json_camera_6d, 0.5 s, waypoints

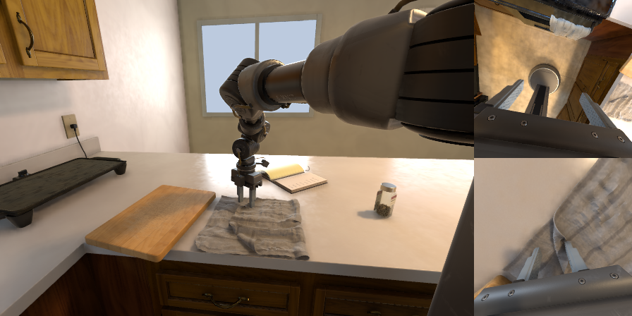R 34 160 840, 2 95 32, 71 21 -67, 46. L -205 25 21, 2 95 31, 9 -31 95, 110. Camera 432, -2 -95 -31
{"right": {"position": [0.034, 0.160, 0.840], "rotation": [0.706, -0.236, 0.668, 0.708, 0.212, -0.673], "gripper": 0.046}, "left": {"position": [-0.205, 0.025, 0.021], "rotation": [-0.996, -0.011, 0.086, 0.085, -0.313, 0.946], "gripper": 0.110}}

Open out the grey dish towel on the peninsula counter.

{"right": {"position": [0.034, 0.161, 0.841], "rotation": [0.701, -0.240, 0.672, 0.713, 0.212, -0.668], "gripper": 0.030}, "left": {"position": [-0.205, 0.025, 0.021], "rotation": [-0.996, -0.011, 0.086, 0.085, -0.313, 0.946], "gripper": 0.110}}
